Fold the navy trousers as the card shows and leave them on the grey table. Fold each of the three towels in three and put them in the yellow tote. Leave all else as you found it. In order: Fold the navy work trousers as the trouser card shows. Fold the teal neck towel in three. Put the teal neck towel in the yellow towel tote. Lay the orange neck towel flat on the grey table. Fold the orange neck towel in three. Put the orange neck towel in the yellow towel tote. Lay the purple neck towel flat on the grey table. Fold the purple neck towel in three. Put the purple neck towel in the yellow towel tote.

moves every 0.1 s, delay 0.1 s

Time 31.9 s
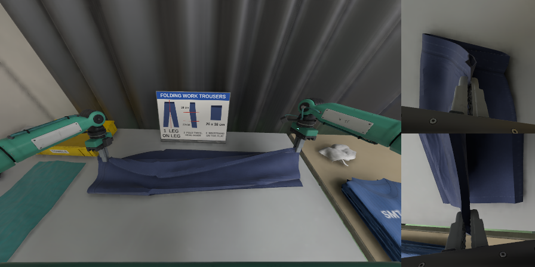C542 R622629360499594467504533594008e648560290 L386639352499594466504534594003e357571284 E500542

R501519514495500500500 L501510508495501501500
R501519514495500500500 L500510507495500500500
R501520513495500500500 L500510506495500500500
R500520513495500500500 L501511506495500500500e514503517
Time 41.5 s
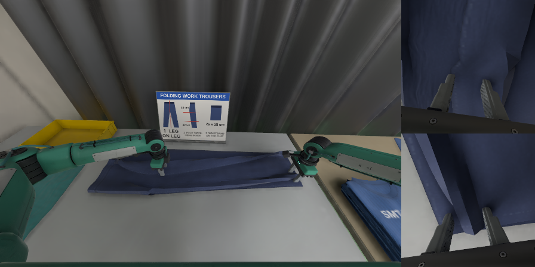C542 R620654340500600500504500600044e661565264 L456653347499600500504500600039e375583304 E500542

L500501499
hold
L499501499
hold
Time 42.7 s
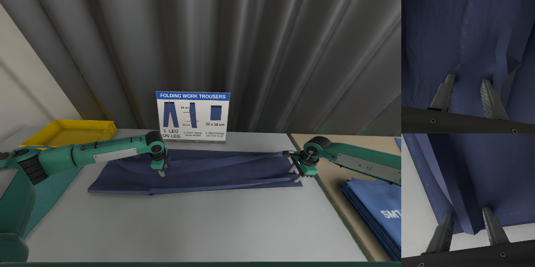C542 R620654340500600500504500600044e661565264 L456655347499600500504500600039e376584304 E500542

L499500499
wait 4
L499501499
hold
L499500499500500499495
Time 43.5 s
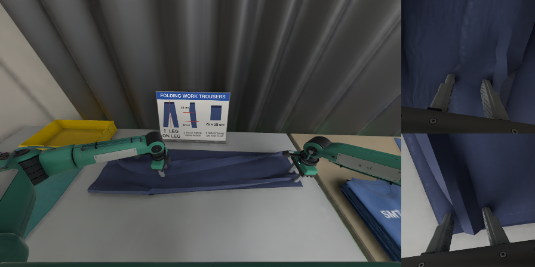C542 R620654340500600500504500600044e661565264 L456655347499600500504500600039e375584304 E500542

L500500499
L500501499
hold
L499500499500500500494
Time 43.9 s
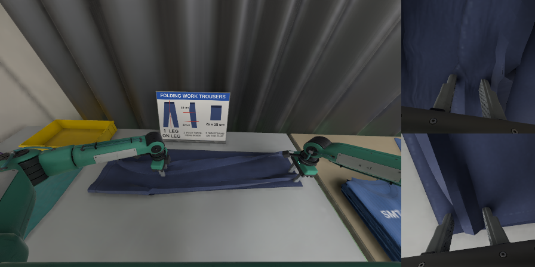C542 R620654340500600500504500600044e661565264 L456655347500600500504500600035e375584304 E500542

L499500498
L499501498
hold
L499501499500500500494
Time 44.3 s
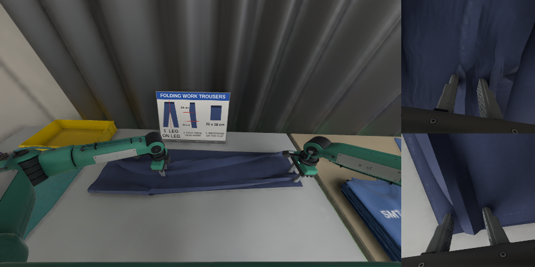C542 R620654340500600500504500600044e661565264 L456655347500600500504500600029e375584303 E500542

hold
L499500498500500500494
L499501498
L499501498500500500494
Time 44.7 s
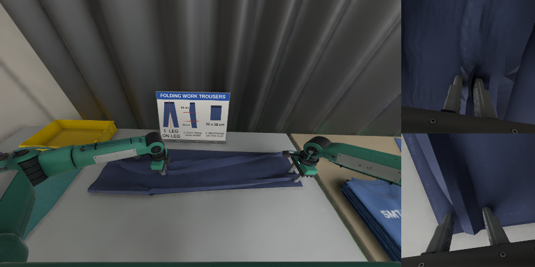C542 R620654340500600500504500600044e661565264 L456656347500600501504499600012e375584303 E500542

hold
L499501498500500500496
hold
L499500498
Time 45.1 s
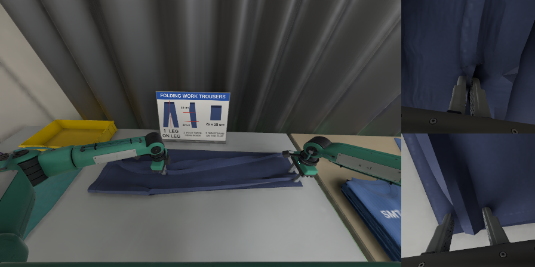C542 R620654340500600500504500600044e661565264 L456656347500600501504499600008e375584303 E500542

L499501497
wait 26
L499502498
hold
L499501498
hold
